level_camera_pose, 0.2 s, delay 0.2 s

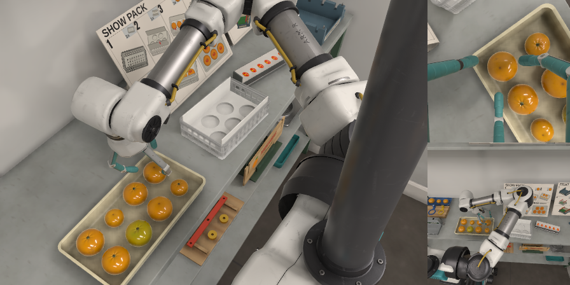R -141 705 540, 13 94 32, -10 33 -94, 67, tips 0 -40 200, 35 20 199, -35 20 200. Base. Camera 1628, 1 76 65, 100 -1 0
R465676385513594532490533406067t500500500i500500500m500500500 B500500500

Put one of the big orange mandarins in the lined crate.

R465688386513594532490533406068i500501500
